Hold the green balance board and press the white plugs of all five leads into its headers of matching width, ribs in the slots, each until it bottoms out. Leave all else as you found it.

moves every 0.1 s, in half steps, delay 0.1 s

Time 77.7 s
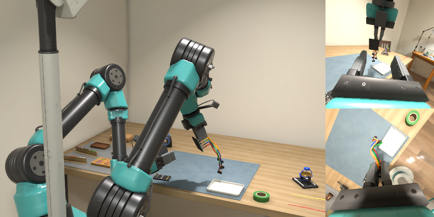C514 R543635653544589514535498406011 L509642635588470536538500408062

R519542555512506462500
R521544552513508464500 L500500500
R519546553513508464500
R519550553512508462500
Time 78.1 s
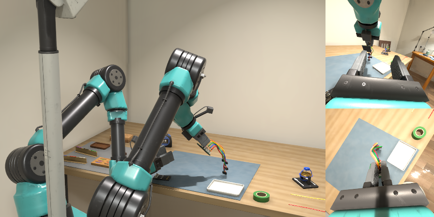C514 R548644665567572518528498404011 L508643635588470536538500408062

R517562549511508465500
R515576546510506467500
R510582533507504477500
R502582514
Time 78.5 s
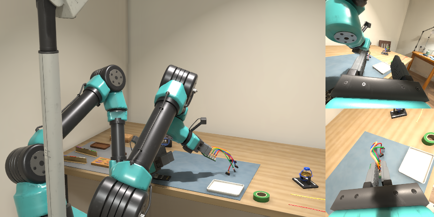C514 R552657676584551519523499403011 L508643635588470536538500408062

R501568502
R500550500
R497532499
R493522499
